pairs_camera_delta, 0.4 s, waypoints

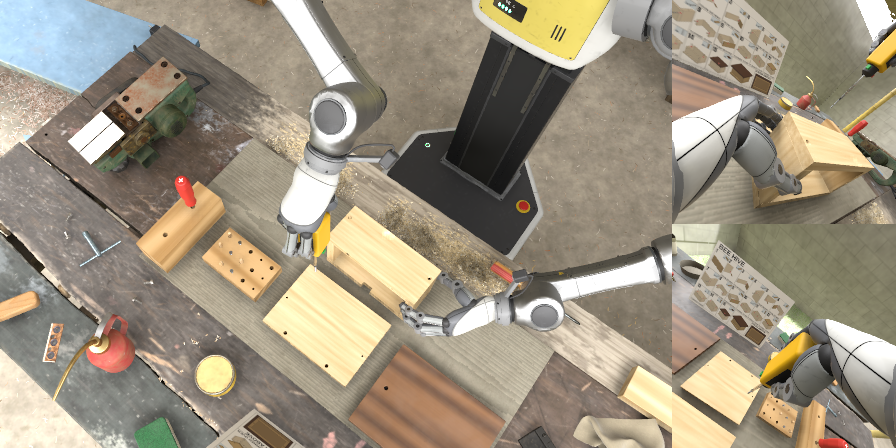R -37 19 973, -1 42 91, -54 77 -36, 35, tips 14 25 134, 26 76 136, 7 77 135, -11 46 61. L 172 137 1192, -73 -43 52, 64 -70 32, 83, tips 10 1 134, 26 -98 136, 7 -99 135, -11 -99 131. Base. Camera 2055, 2 -40 -92

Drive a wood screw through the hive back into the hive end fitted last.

R: position x=+103 y=+3 z=+0 rotation rx=+0.3 ry=+0.1 rz=-0.1 grip=-14 thumb thumb_x=+2 thumb_y=+43 thumb_z=-18 index index_x=-3 index_y=-25 index_z=-8 middle middle_x=-1 middle_y=-22 middle_z=-8 ring ring_x=+0 ring_y=+0 ring_z=+0 | L: position x=+1 y=+0 z=+0 rotation rx=-0.1 ry=+0.0 rz=+0.2 grip=-15 thumb thumb_x=-1 thumb_y=-49 thumb_z=-6 index index_x=-3 index_y=+27 index_z=-2 middle middle_x=+0 middle_y=+15 middle_z=-2 ring ring_x=+0 ring_y=+9 ring_z=+0 | base forward=+0 left=+0 turn_left=+0.0
